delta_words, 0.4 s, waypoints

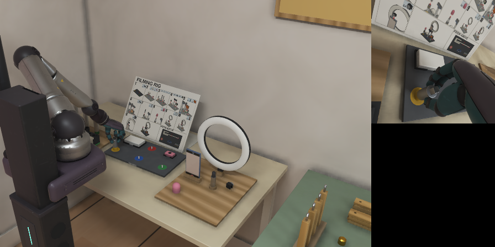R -323 971 1625, -1 100 -1, 86 2 51, 16, tips 14 30 125, 24 63 125, 6 59 124, -10 41 58, -22 41 52. Base. Camera 1781, 1 47 88, 100 -2 0

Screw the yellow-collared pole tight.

R left 1 up 3 away 3 tipaway 1 cw 54 tipright 1 close 14t503521493i499491497m500492496r500501499l500501499 B500500500
